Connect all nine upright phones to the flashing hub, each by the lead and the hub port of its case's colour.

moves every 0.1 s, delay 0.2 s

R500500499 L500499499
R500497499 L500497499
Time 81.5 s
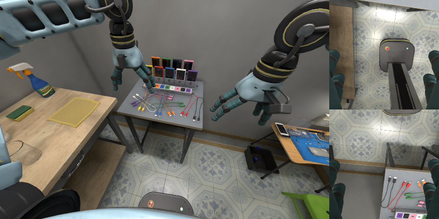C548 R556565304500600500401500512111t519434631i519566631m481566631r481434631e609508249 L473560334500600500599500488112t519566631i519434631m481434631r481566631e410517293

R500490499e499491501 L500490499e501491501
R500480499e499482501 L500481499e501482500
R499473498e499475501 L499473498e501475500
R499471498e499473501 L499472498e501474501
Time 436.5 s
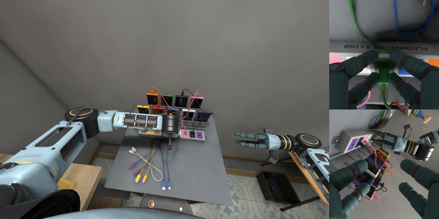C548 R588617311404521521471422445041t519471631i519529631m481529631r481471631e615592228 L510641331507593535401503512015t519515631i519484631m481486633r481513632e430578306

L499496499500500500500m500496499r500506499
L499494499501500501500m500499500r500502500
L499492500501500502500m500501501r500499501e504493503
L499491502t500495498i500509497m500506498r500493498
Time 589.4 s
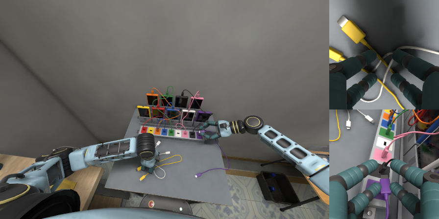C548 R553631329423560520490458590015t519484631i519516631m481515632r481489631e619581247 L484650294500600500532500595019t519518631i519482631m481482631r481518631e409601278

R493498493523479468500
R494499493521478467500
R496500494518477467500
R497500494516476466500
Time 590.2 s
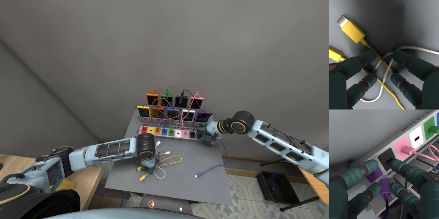C548 R551631325470591529418460541015t519485631i519516631m481515632r481489631e618577254 L484650294500600500532500595019t519518631i519482631m481482631r481518631e409601278

R503514501504481475500
R501520503501489485500
R499517503500495493500
hold
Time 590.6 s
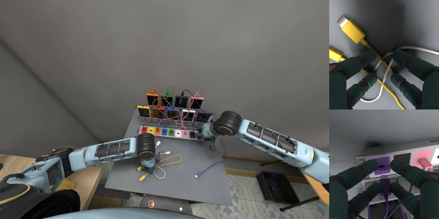C548 R553635325494595531402489514015t519485631i519516631m481515632r481489631e615579260 L484650294500600500532500595019t519518631i519482631m481482631r481518631e409601278

hold
hold
hold
R500501499502501500500
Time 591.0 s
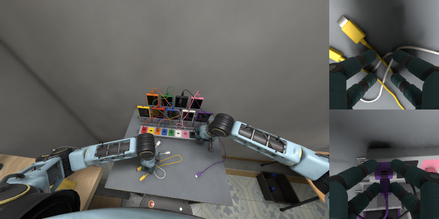C548 R552638325497595530401493512015t519485631i519516631m481515632r481489631e613580261 L484650294500600500532500595019t519518631i519482631m481482631r481518631e409601278

R499502499503501499500
R499504499504501499500
R499505499
R499506499
R499505499
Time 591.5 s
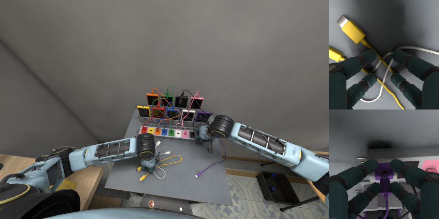C548 R552639326498594533401493512015t519485631i519516631m481515632r481489631e613581260 L484650294500600500532500595019t519518631i519482631m481482631r481518631e409601278

R499505499
R500504499
R500504500
R500505500
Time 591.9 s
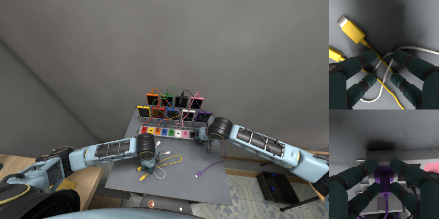C548 R552641326498594534401493512015t519485631i519516631m481515632r481489631e613581260 L484650294500600500532500595019t519518631i519482631m481482631r481518631e409601278

R500506500
R500506500
R500506500
Lm500499500
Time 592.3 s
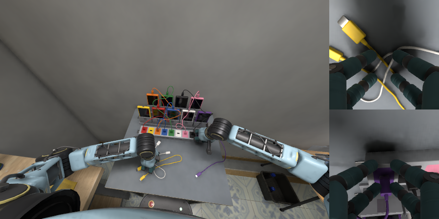C548 R552642326498594534401493512015t519485631i519516631m481515632r481489631e613582260 L484651294500600500532500595019t519518631i519482631m481483631r481518631e409601279

hold
hold
R500504500
R500505500
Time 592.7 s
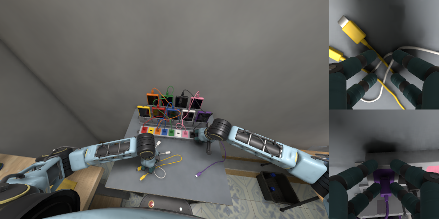C548 R552643326498594535401493512015t519485631i519516631m481515632r481489630e613582260 L484651294500600500532500595019t519518631i519482631m481483631r481518631e409601279

R500506500
R500507500
R500508500
R500508500
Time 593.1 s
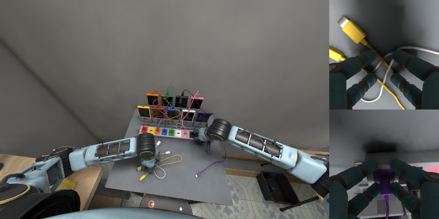C548 R552643326498594535401493512015t519485631i519516631m481515632r481489630e613582261 L484651294500600500532500595019t519518631i519482631m481483631r481518631e409601279

R500509500
hold
hold
Ri500499500
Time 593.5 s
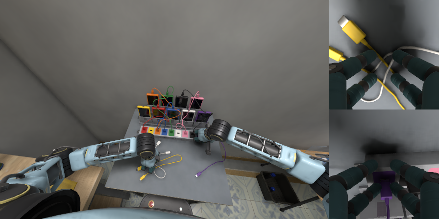C548 R552644327498594535401493512015t519485631i519515631m481515632r481489630e613582261 L484651294500600500532500595019t519518631i519482631m481483631r481518631e409601279

hold
Lm500499501
hold
Ri500501500m500505500r500493500
Rm500508500r500489499
Rm500510500r500488499
Rm500506500r500487499
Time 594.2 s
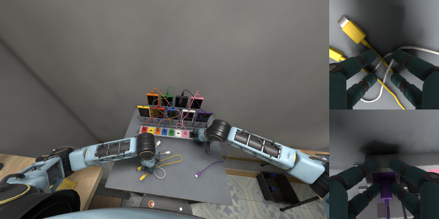C548 R552645326498594534401493512014t519485631i519515631m481517632r481487630e613583260 L484650294500600500532500595019t519518631i519482631m481483631r481518631e409601279

Ri500501501m500499500r500489501
Rm500496501r500495503
Lm500499500
Rm500497500r500510503
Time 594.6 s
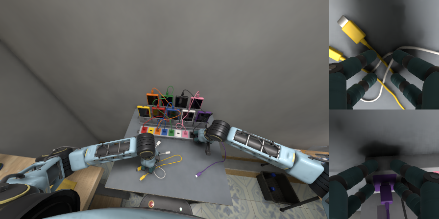C548 R552645326498594534401493512014t519485631i519515631m481521632r481477629e612583260 L484650294500600500532500595019t519518631i519482631m481482631r481518631e409601279

Ri500499500m500499500
Ri500499499r500510502
Ri500498498r500513500
Ri500497498r500514498
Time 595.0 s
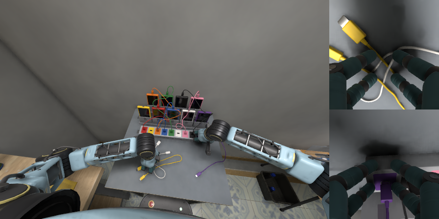C548 R553645326499594534401494513015t519485631i519516632m481518632r481482632e612583261 L484650294500600500532500595019t519518631i519482631m481482631r481518631e409601279

Ri500497498r500513496
Rr500507495
hold
hold
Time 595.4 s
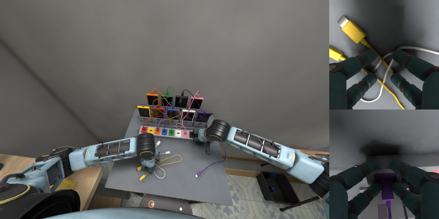C548 R553645326499594534401494513013t519485631i519514630m481519632r481490631e612583260 L484650294500600500532500595019t519518631i519482631m481482631r481518631e409601279

Ri500503502m500502500r500492500
Ri500505504m500504500r500486500
Rm500506501r500485500
Ri500506504m500507501r500484500
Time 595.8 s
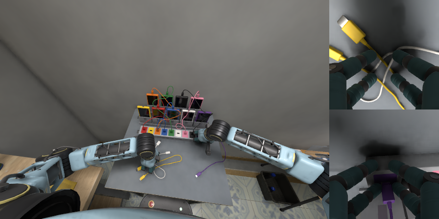C548 R552645326498594534401493513013t519484631i519514630m481519632r481487629e612583260 L484650294500600500532500595019t519518631i519482631m481482631r481518631e409601278

Ri500506503m500506501r500487501
Rm500504501r500493503
Ri500504500m500502501r500503504
Ri500498498m500497500
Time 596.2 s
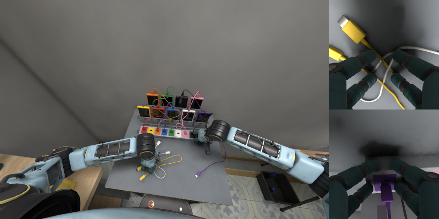C548 R552645326498594534401493512016t519484631i519517633m481523632r481475629e612583260 L484650294500600500532500595019t519518631i519482631m481482631r481518631e409601279

Ri500497496m500495499
Ri500496496 L500500500
Ri500497498m500498500 Lm500499500
Ri500499500
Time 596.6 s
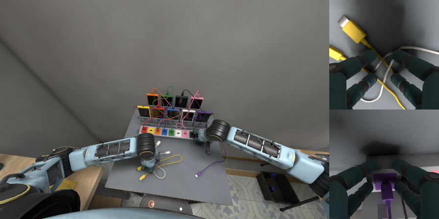C548 R553645326499594534401494513015t519484631i519516631m481521633r481476632e613583261 L484651294500600500532500595019t519518631i519482631m481482631r481518631e409601279

R499503500499500501500i500500501m500501500
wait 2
R499500500500500500500
R499496499i500501501
R498492500500499498500 Lm500500501
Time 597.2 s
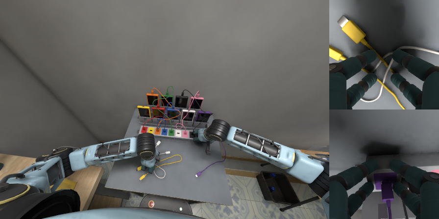C548 R553645326499594534401494513014t519484631i519515631m481520632r481477632e612583261 L484650294500600500532500595019t519518631i519482631m481482631r481518631e409601279

R498488500501499497500
R498486500501499496500 Lm500501500
R497486501501499497500
R497489501500499498500
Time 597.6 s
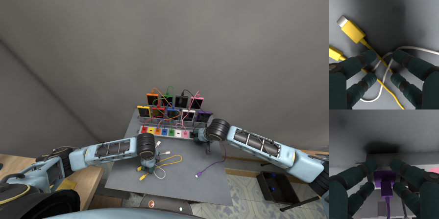C548 R552642326501594534401497512015t519484631i519516631m481520632r481478633e612582261 L484650294500600500532500595019t519518631i519482631m481482632r481518631e409601278

R498492501
R499496501499500499500m500501499
R499498500
hold
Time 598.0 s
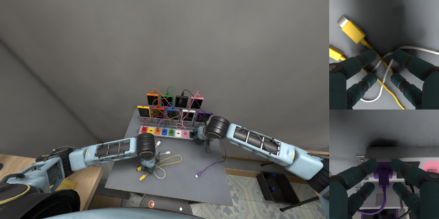C548 R552639326503594534401499511015t519484631i519516632m481520632r481478633e612581263 L484650294500600500532500595019t519518631i519482631m481482631r481518631e409601278

hold
hold
Rm500483497r500516498
Rm500479494r500524492
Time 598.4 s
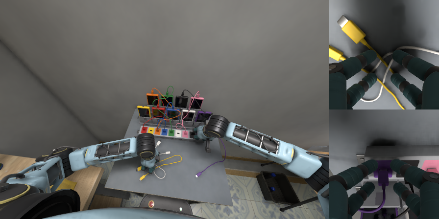C548 R552639327504594534401500512015t519484631i519516632m481521631r481478633e611581263 L484650294500600500532500595019t519518631i519482631m481482631r481518631e409601278

Rm500480493r500522491
Rm500484493r500518491
Rm500479488r500520489
Rm500479488r500521488 Lm500501499
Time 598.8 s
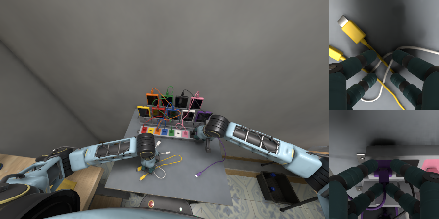C548 R552638327504594534401500512015t519484631i519516632m481508629r481492629e611581263 L484650294500600500532500595019t519518631i519482631m481482631r481518631e409601278

hold
Rr500522487
Lm500501500
hold
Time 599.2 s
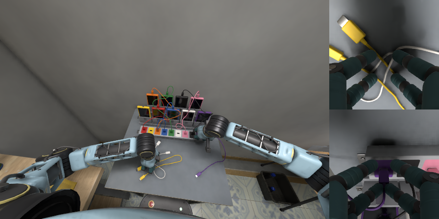C548 R552638327504594534401500512015t519484631i519516632m481508629r481492629e611581263 L484650294500600500532500595019t519518631i519482631m481483630r481518631e409601278

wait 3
Lm500500501
hold
R499502499
R500505500
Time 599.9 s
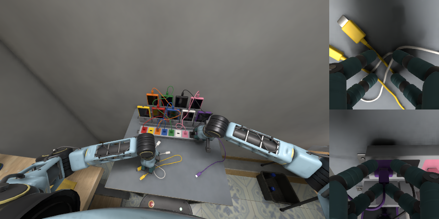C548 R552638327504594534401500512015t519484631i519516632m481508629r481492629e611581263 L484650294500600500532500595019t519518631i519482631m481483631r481518631e409601278

R501507500501499501500
R501508500 Lm500499500
R500510500
R500511500499500500500
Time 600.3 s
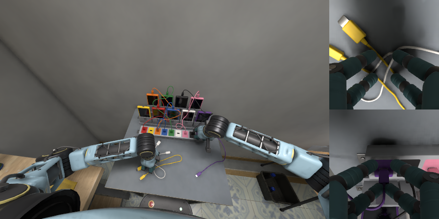C548 R552639327503594535401499511015t519484631i519516632m481508629r481492629e612582263 L484650294500600500532500595019t519518631i519482631m481483631r481518631e409601279

R500512500
R500512500
R500511499e499500502
Lm500498500
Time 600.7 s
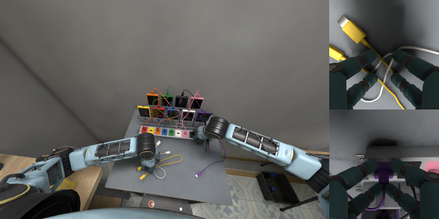C548 R552640328504593536401499511015t519484631i519516632m481507628r481492629e612582263 L484650294500600500532500595019t519518631i519482631m481483631r481518631e409601279

hold
hold
hold
R500505499499500500500t500497500i500503500m500513504r500489503
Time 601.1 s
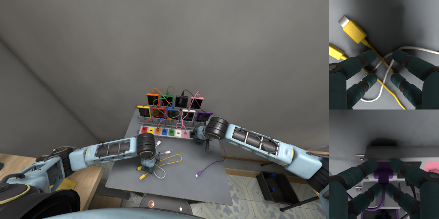C548 R552640328504593537401500511015t519484631i519516632m481507628r481491629e612581264 L484650294500600500532500595019t519518631i519482631m481482631r481518631e409601279

R500500499m500515504r500487503
R499499499500500500500m500518504r500485503
R500498499r500484504
Rm500502500r500489502
R500497496m500497499r500499500 Lm500501500
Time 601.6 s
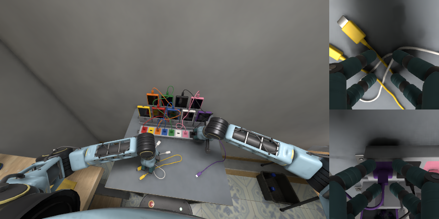C548 R552640327504593537401500511020t519482631i519518632m481521632r481482631e612581263 L484650294500600500532500595019t519518631i519482631m481481631r481518631e409601278

R498494485m500495499r500504499
R497489473499501502500r500506499 Lm500501500
R495483463494505510500 Lm500501500
R495479459487509520500
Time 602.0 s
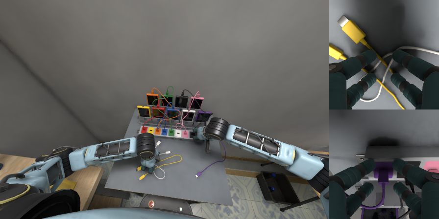C548 R552639325504593537401500511021t519482631i519519632m481520631r481478632e613580261 L484650294500600500532500595019t519518631i519482631m481481631r481518631e409601278

R495481460481513527500
R496486463477515531500 Lm500501500
R496491465474516531500
R497495466471517531500 Lm500501500
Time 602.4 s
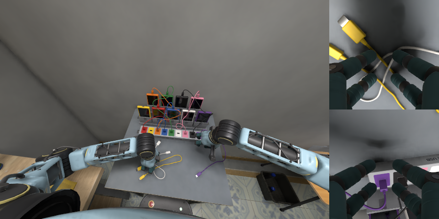C548 R550633311486596524405481523021t519482631i519519632m481519631r481481631e620576252 L484650294500600500532500595019t519518631i519482631m481482631r481518631e409601278

R497498468469517529500
R498501469467516527500 Lm500502500
R498504471465514525500
R498507472463513524500
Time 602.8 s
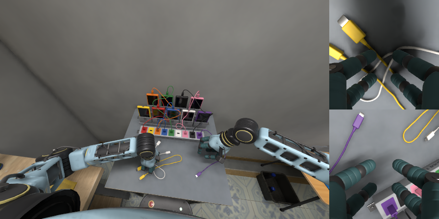C548 R548632300456590498422463550021t519482631i519519632m481519631r481482631e623572244 L484650294500600500532500595019t519518631i519482631m481482631r481518631e409601278

R498511474462511522500
R498515476461510520500
R497520480460507518500
R497524483461505516500e481531517
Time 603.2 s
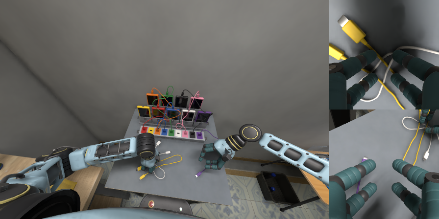C548 R547634290432568472440471575021t519482631i519519632m481519631r481482631e622576243 L484650294500600500532500595019t519518631i519482631m481483631r481518631e409601278

R495528488469503512500
R495528491479501507500 Lm500501500
R496520494489500503500 Lm500500499
Lm500499500
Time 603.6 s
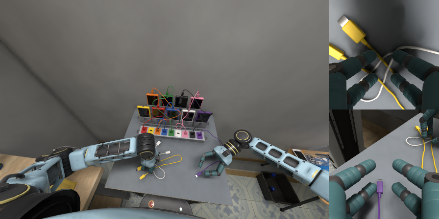C548 R546641284420539454448495585021t519482631i519519632m481519631r481482631e616586248 L484650294500600500532500595019t519518631i519482631m481483631r481518631e409601278

hold
R499501499
hold
hold
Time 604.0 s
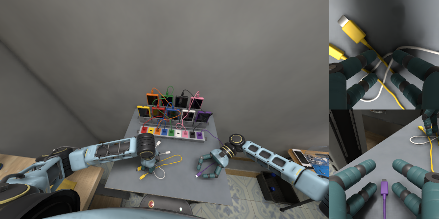C548 R545645283420534451448500586021t519482631i519519632m481519631r481482631e614588249 L484650294500600500532500595019t519518631i519482631m481483631r481518631e409601278

R499501499
R497502498
R496504497
R497505498
R498505498
R499505499
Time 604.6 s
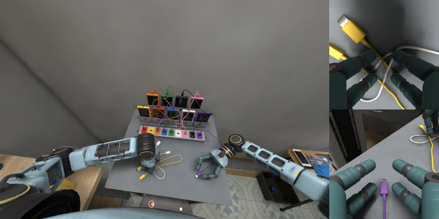C548 R544646283420534451448500586021t519482631i519519632m481519631r481482631e614589249 L484650294500600500532500595019t519518631i519482631m481483631r481518631e409601278

R499505499
R499504499
R499504499
R499503499
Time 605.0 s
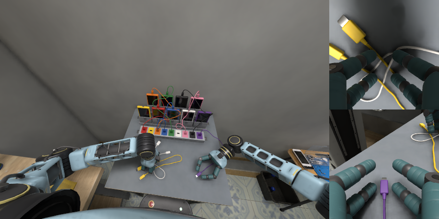C548 R544648283420534451448500586021t519482631i519519632m481519631r481482631e613590249 L484650294500600500532500595019t519518631i519482631m481483631r481518631e409601278

hold
R499499499
hold
Lm500499501
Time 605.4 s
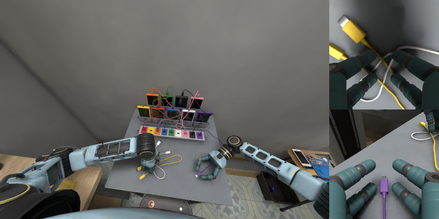C548 R544649283420534451448500586021t519482631i519519632m481519631r481482631e613590249 L484650294500600500532500595019t519518631i519482631m481483631r481518631e409601278

hold
R500500499
hold
Rt500503500i500497499m500491500r500510500
Rm500479492r500507500
Rm500477490r500520493
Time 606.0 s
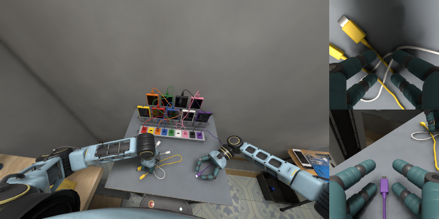C548 R544649283420534451448500586021t519482631i519519632m481519631r481482631e613590249 L484650294500600500532500595019t519518631i519482631m481483631r481518631e409601278

Ri500498500m500478489r500517492
Rm500479488
Rm500479487 Lm500498500
Rm500479488
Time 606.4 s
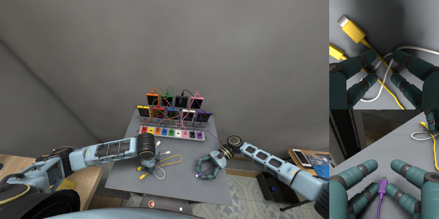C548 R544649283420534451448500586015t519484631i519516631m481509629r481486632e613590249 L484650294500600500532500595019t519518631i519482631m481483631r481518631e409601278

Rm500480488
Rm500481489
hold
hold
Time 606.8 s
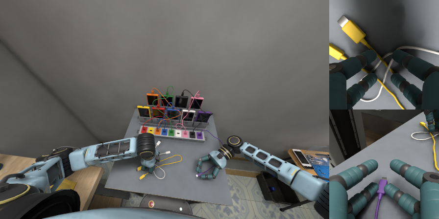C548 R544649283420534451448500586014t519484631i519515631m481507628r481485632e613590249 L484650294500600500532500595019t519518631i519482631m481482631r481518631e409601278

Rm500486493r500513495
Rm500496498r500504499
R500499499t500499500i500501500m500501500r500499500
R500499499500501500500t500497500i500503500m500503500r500497500
R500499499500510500500
R500500499500519499500
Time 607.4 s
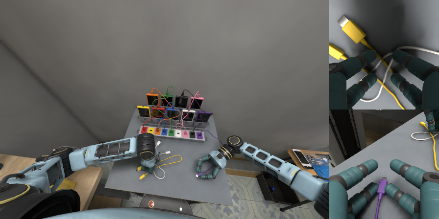C548 R544648283420534451448500586015t519484631i519516631m481509628r481483632e613590249 L484650294500600500532500595019t519518631i519482631m481482631r481518631e409601278

R501500498500518499500 Lm500499500
R501501498500511500500m500502500r500499500
R500501499
R499502500r500498500
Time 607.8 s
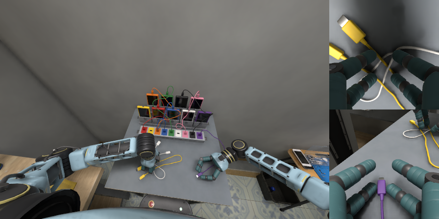C548 R544649283413535465463500593020t519482631i519518631m481511628r481482632e617587243 L484650294500600500532500595019t519518631i519482631m481482631r481518631e409601278

hold
Rr500498500
hold
hold
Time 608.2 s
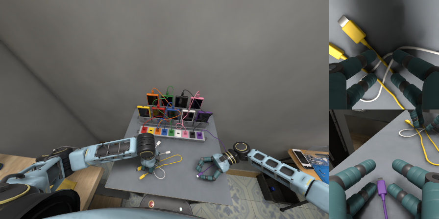C548 R544649283412534467465501594020t519482631i519518631m481512628r481481631e617587242 L484650294500600500532500595019t519518631i519482631m481482631r481518631e409601279

Rt500503500i500497500m500486496r500504500
Rr500519495
hold
Rm500485494 Lm500500501
Rm500482492
